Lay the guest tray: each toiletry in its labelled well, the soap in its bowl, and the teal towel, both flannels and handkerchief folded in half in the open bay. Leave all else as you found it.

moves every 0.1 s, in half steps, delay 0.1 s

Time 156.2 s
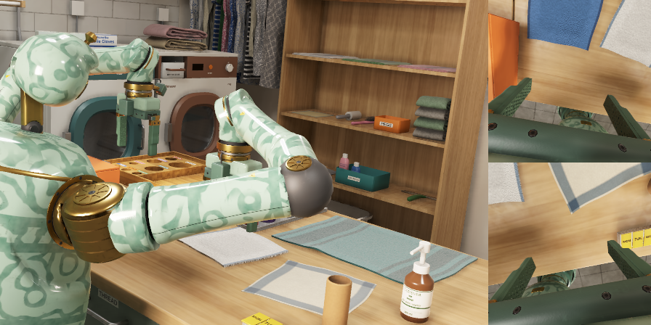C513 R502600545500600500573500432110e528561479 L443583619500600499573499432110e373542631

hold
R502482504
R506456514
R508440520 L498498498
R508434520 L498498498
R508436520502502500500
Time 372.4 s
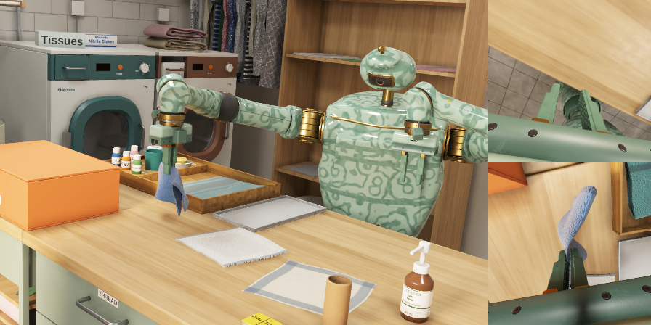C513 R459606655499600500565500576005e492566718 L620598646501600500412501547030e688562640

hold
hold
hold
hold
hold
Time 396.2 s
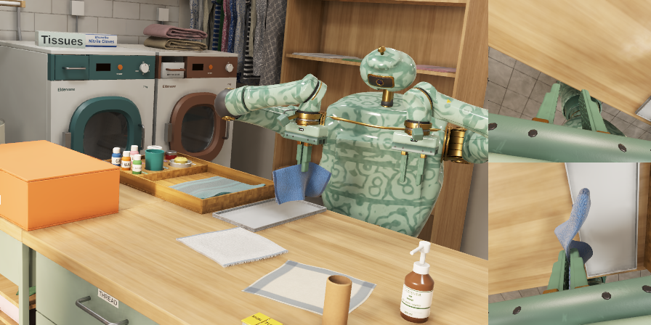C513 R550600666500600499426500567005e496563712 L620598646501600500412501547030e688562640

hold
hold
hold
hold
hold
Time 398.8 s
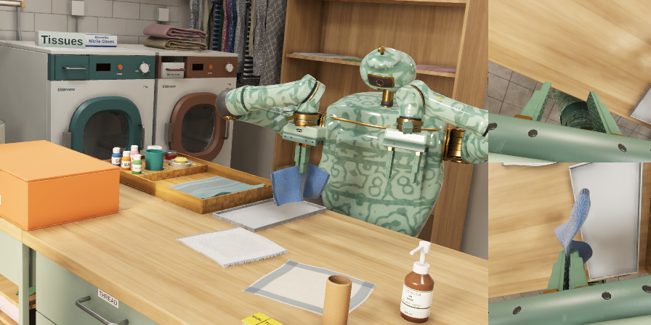C513 R548600661500600500425500567005e497563711 L611597648492599489415499552055e684563640

R484498456 L430494519474514520500
R482498456500500500500 L430496515474516520500
R482498458 L430494513474516520500
R484498460 L428494511474514520500e444528500
R484498458 L428494511474512520500e442532502
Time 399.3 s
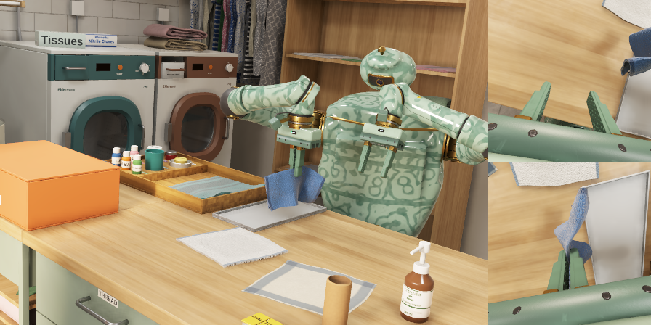C513 R543600650500600500426500567005e500561706 L593595652474591468423499563055e670566639

R484498456 L428498507476508520500e442532506
R484498458 L428500503478504520500e444532508
R482498458 L426502499480500520500e444536510
R484498460 L428506497482500518500e444540514
R486498466 L440506496484500514500
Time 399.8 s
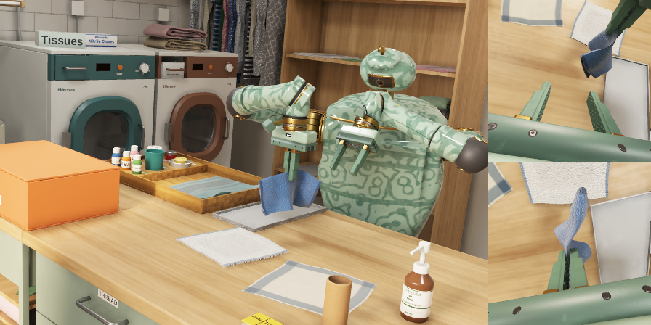C513 R538600638500600500426500567005e505560701 L573595653458577453425500567055e654574640

R492500476 L458504496488500512500
R496498488 L478500496
hold
R500498502
L502500502
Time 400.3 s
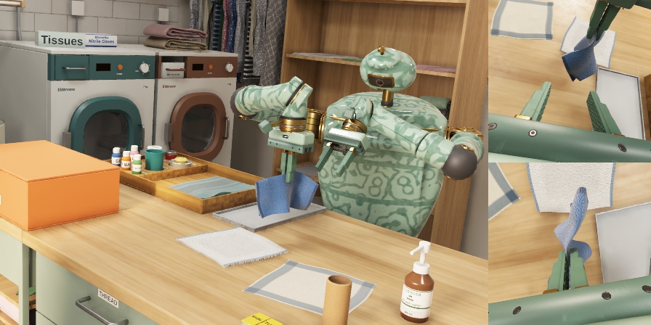C513 R537600634500600500426500567005e508559698 L566596652453571448425500567055e647580643

hold
hold
R502498500
R504498500
hold
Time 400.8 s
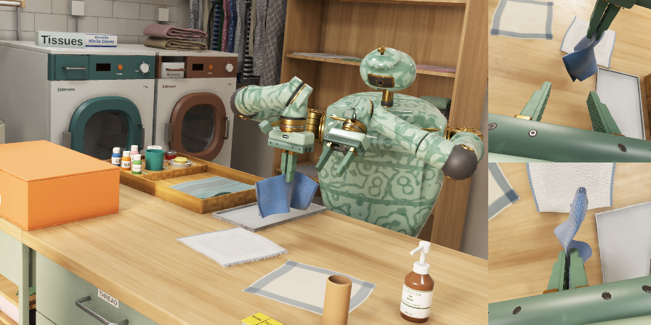C513 R537600633500600500426500567005e508559698 L566596652453571448425500567055e647580643

hold
hold
hold
hold
hold
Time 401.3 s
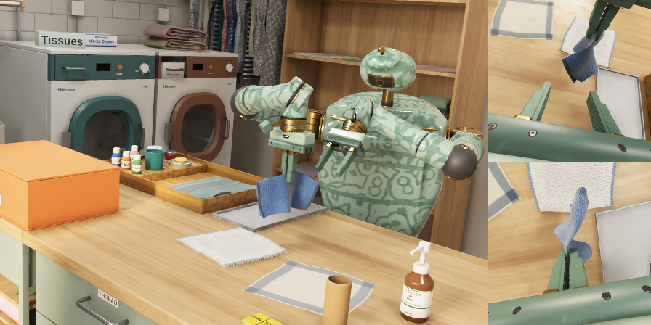C513 R537600633500600500426500567005e508559698 L566596652453571448425500567055e647580643

hold
hold
hold
hold
hold
hold
